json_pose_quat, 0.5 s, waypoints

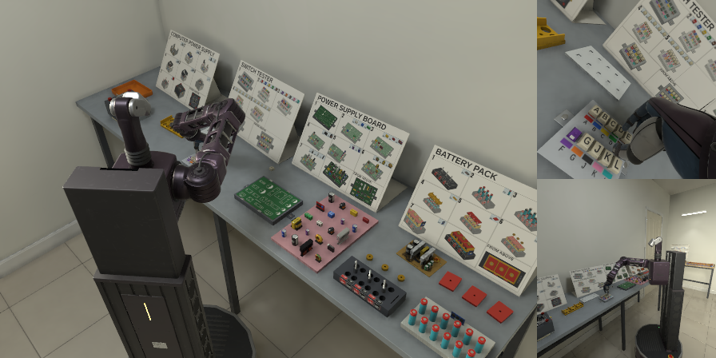R 554 -14 60, -10 8 -99, 76 -64 -13, 12, tips 13 22 104, 13 57 105, 5 37 62, -8 34 55, -18 33 50. Base. Camera -971 -541 1210, 76 13 -64, 12 -99 -6
{"arm": {"position": [0.554, -0.014, 0.060], "rotation": [0.058, -0.906, -0.419, 0.026], "gripper": 0.012, "thumb": [0.013, 0.022, 0.104], "index": [0.013, 0.057, 0.105], "middle": [0.005, 0.037, 0.062], "ring": [-0.008, 0.034, 0.055], "little": [-0.018, 0.033, 0.050]}, "base": [0.000, 0.000, 0.000]}

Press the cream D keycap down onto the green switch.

{"arm": {"position": [0.552, -0.014, 0.044], "rotation": [0.058, -0.906, -0.418, 0.027], "index": [0.013, 0.056, 0.105], "little": [-0.017, 0.033, 0.050]}}
